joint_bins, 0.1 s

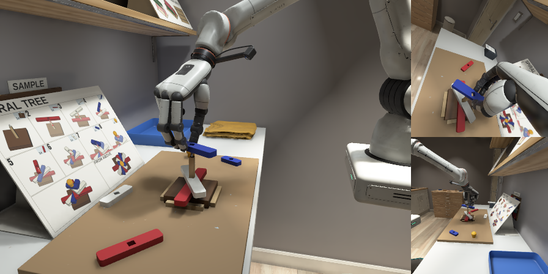R joints -21 18 101 29 49 -88, 583 320 162, 0 0 -100, 36 93 0, 21, tips 21 45 177, 33 87 178, 10 87 178, -14 60 80, -31 59 72. Torso joints 522. Base. Camera 310 901 354, 35 -90 -28, -93 -36 0

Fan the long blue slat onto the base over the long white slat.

128 129 130 131 125 126 12 128 128 128 128 128 128 128 128 128 128 128 128 128 128 128 128 128 128 128
